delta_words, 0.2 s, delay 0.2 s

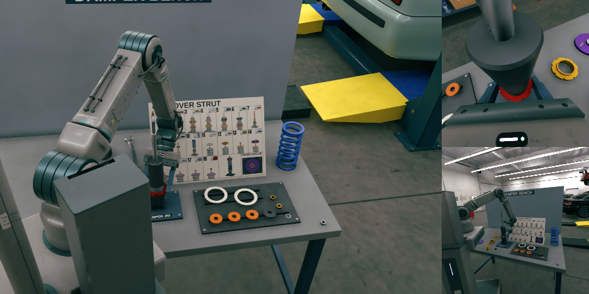R -153 955 994, -13 71 -69, -98 0 18, 69. Base. Camera 1053, 4 62 79, 100 -6 0

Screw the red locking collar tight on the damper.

R right 1 cw 34 close 10 B500500500
